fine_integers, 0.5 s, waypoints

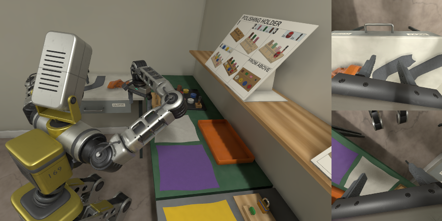R 394 -85 186, 0 0 -100, 0 100 0, 110. L 471 503 124, 16 8 -98, -45 89 0, 56. Base. Camera -195 -566 661, 73 40 -55, 52 -85 8
39422,-8513,18557,-5,-31414,-7,11000,47091,50314,12369,-6916,28886,635,5574,0,0,0

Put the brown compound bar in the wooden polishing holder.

39414,-8499,18552,-2,-31415,-3,11000,47086,50321,12358,-6916,28884,633,5574,11880,-7,-12
